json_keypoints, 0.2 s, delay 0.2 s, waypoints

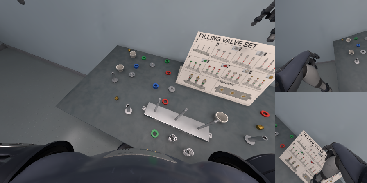R 500 -401 354, 0 0 -100, 99 -17 0, 72, tips 15 -12 123, 15 106 124, 6 43 74, -10 40 66, -21 39 60. L 440 387 417, 2 -7 -100, -100 -6 -2, 72, tips 15 12 123, 15 -105 124, 6 -44 75, -10 -40 67, -21 -38 60. Base. Camera 121 4 504, 55 3 -83, 6 -100 0
{"right": {"points": [500.6, -400.6, 474.1, 454.9, -392.8, 354.3, 545.3, -408.3, 353.9], "thumb": [15.1, -12.3, 123.0], "index": [15.4, 105.5, 123.8], "middle": [6.0, 43.4, 74.2], "ring": [-9.8, 39.9, 66.2], "little": [-21.5, 39.0, 59.8]}, "left": {"points": [436.8, 395.9, 536.9, 393.8, 384.4, 416.4, 485.3, 390.3, 418.1], "thumb": [15.1, 12.3, 123.0], "index": [15.0, -105.4, 123.7], "middle": [6.0, -43.5, 74.6], "ring": [-9.9, -39.7, 66.8], "little": [-21.2, -38.5, 60.1]}, "base": [0.0, 0.0, 0.000]}

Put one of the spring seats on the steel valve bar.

{"right": {"points": [500.1, -400.2, 473.8, 455.6, -392.7, 353.6, 545.9, -407.9, 354.1], "thumb": [14.9, -12.0, 123.1], "index": [15.6, 105.6, 124.2], "middle": [6.0, 43.4, 74.1], "ring": [-9.8, 40.0, 66.1], "little": [-21.3, 39.0, 59.7]}, "left": {"points": [425.0, 451.0, 511.2, 388.5, 415.6, 393.1, 479.4, 430.9, 396.4], "thumb": [15.0, 12.0, 123.1], "index": [14.9, -105.7, 124.2], "middle": [6.2, -44.0, 74.1], "ring": [-9.8, -39.8, 67.2], "little": [-20.6, -38.6, 60.8]}}
